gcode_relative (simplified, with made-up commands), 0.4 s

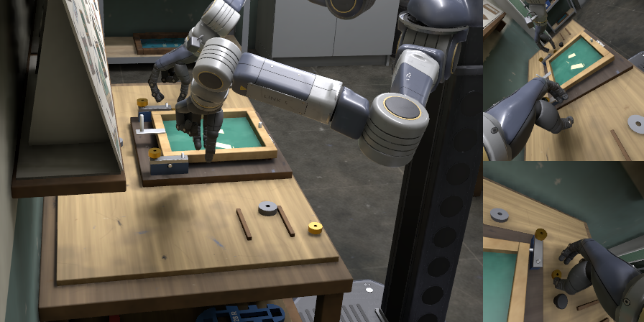R 519 -194 63, 1 0 -100, 88 -48 0, 37, tips 15 21 124, 24 73 125, 7 73 126, -10 40 66, -22 39 59. L 503 200 119, 1 1 -100, -6 100 1, 38, tips 15 -21 124, 24 -73 126, 6 -73 126, -10 -40 66, -21 -39 59. Base. Camera 734 1411 727, -22 -86 -46, -97 22 5

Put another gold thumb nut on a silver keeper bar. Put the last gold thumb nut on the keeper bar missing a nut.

T1 G91 G1 X-4.4 Y-3.8 Z-11.8 A-0.3 B0.2 C-1.2 S37.1
T2 G91 G1 X-85.9 Y73.6 Z-0.2 A-0.5 B0.2 C-1.9 S37.7
